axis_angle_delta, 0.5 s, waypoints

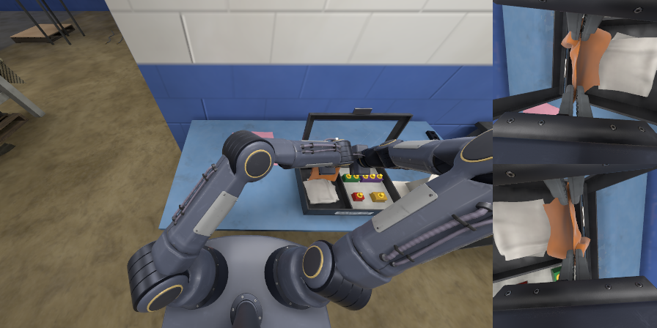R 462 -411 161, 46 16 -87, 88 -1 47, 2. L 462 -318 162, 46 -16 -87, -88 1 -47, 5. Base. Head 0 54. Camera 45 -3 743, 58 0 -81, 0 -100 0

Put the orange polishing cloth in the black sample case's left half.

right position: 0.8 -0.1 -0.8; rotation: 0.73 -0.10 0.68 2.0; gripper: 0.0
left position: 0.6 0.0 -0.5; rotation: 0.81 0.04 0.59 2.3; gripper: 0.7
base: 0.0 0.0 0.0
head: -0.1 0.0
